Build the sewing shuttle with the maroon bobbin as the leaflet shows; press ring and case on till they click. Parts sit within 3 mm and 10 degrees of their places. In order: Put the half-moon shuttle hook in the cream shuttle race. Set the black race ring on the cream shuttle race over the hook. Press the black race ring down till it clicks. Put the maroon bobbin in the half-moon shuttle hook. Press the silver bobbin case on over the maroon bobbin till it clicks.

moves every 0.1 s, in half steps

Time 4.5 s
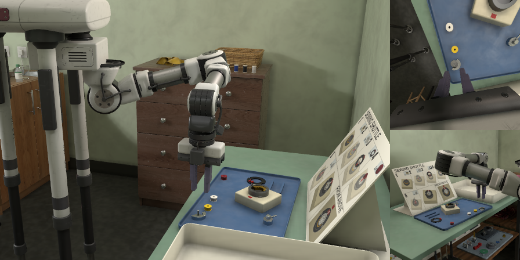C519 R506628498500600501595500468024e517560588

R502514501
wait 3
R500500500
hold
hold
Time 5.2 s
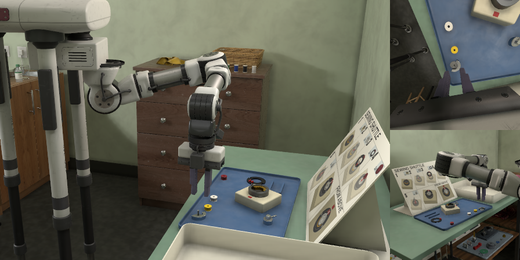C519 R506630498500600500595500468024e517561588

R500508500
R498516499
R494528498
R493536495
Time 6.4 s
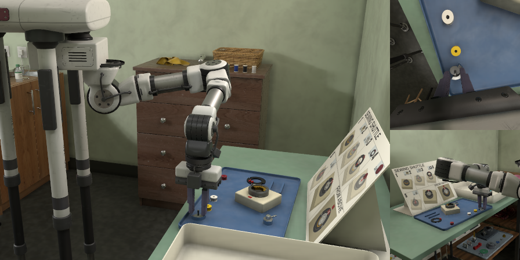C519 R505643498500600499595500467024e518567586

hold
R500500500500500500476
hold
hold
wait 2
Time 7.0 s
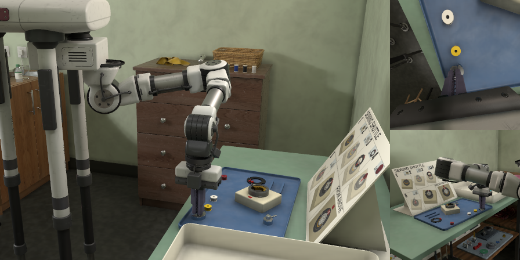C519 R505643498500600499595500467004e518567586

hold
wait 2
R502486501
R506470502500504500500
R523450512501520498500
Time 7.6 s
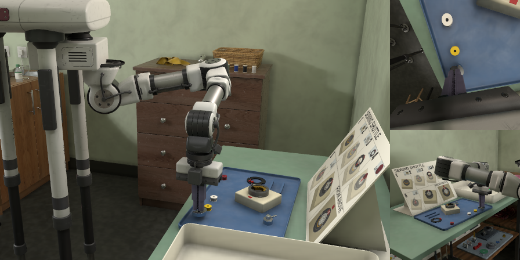C519 R506639498500600499594499465004e518566587

R545440524501542498500
R573448539502570501500
R593462550502588501500
R602472555502598501500
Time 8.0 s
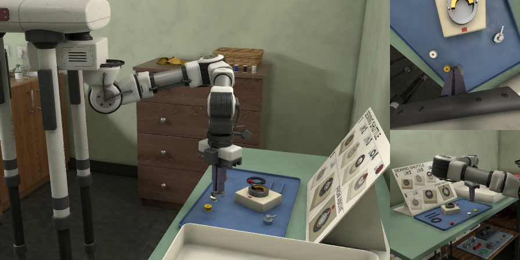C519 R521629506500600500565499424004e517564596

R603472556500600500500
R602472553500598500500
R597476551503594499500
R580494543503576499500
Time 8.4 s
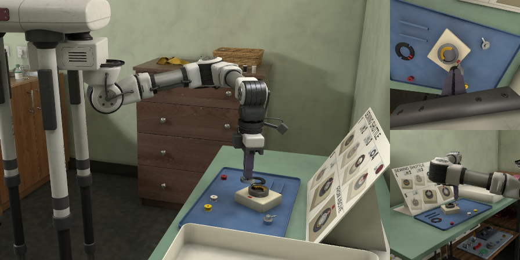C519 R541624517500600500504500400004e516566604

R559512531501554498500
R534524518501528498500
R513524507501512498500
R502516501
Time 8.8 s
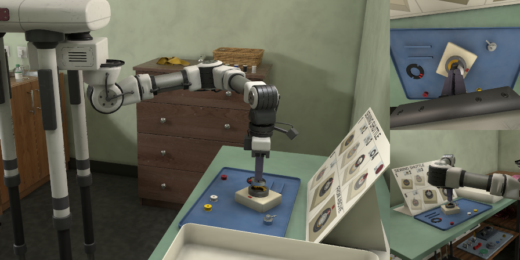C519 R547628520501600500486500401004e516570606

hold
hold
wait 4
R501500496499504502500
R502502494499508504500
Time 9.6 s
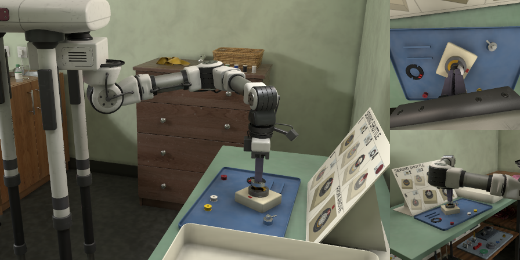C519 R547628520501600500485500401004e516570605

R501506496
R503508499
R502510501
R500512500
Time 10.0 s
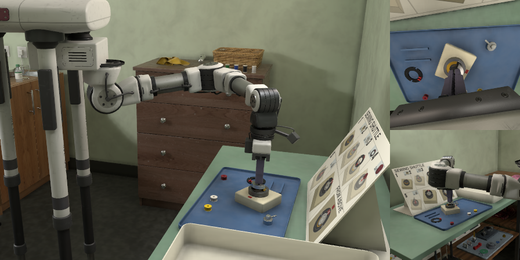C519 R548630519499600500483499402004e516571605

R500512500
R500512500
R500512500
R500512500
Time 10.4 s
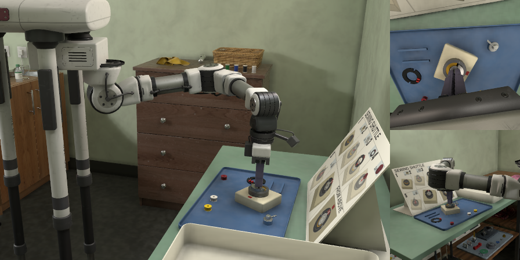C519 R548632519499600500483499402004e516572605

R500510500
R500508500
R500506500
R500502500
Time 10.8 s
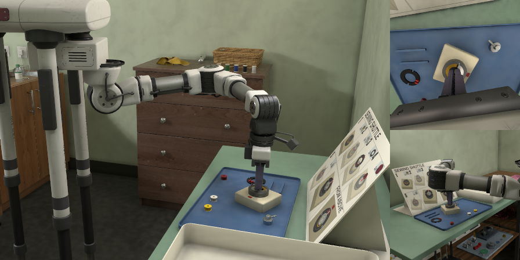C519 R548634519499600500483499401004e517573605

hold
hold
R500502500501502503512
hold
R500502500500500500500
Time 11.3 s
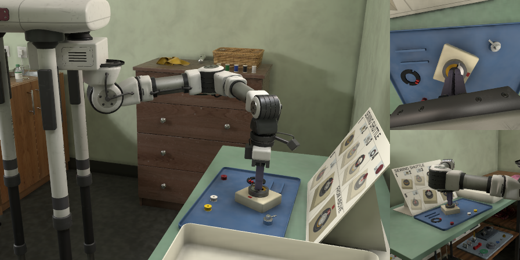C519 R548634519498600500482500402004e517573604

hold
hold
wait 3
R499486502500500500540
R502476507500498500540
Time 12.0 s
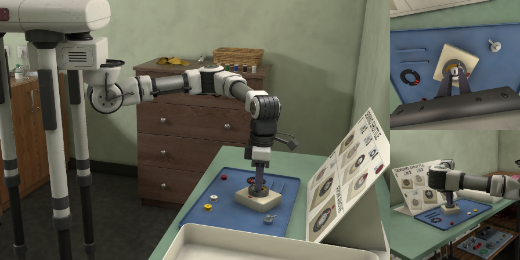C519 R548634519499600500482500402016e517573605

R503472535500492500540
R506480568500482500540
R509488601500470500535
R512496617500462500500
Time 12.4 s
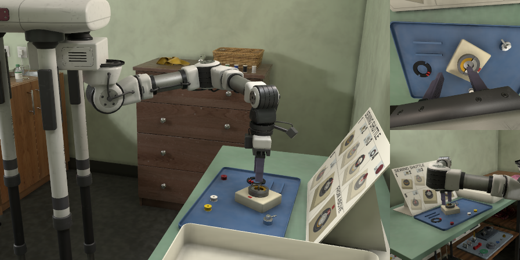C519 R549629531499600500494500400056e513570615

R511504618500460500500
R511512608500462500500
R508530579500470500500
R504544548502480501500
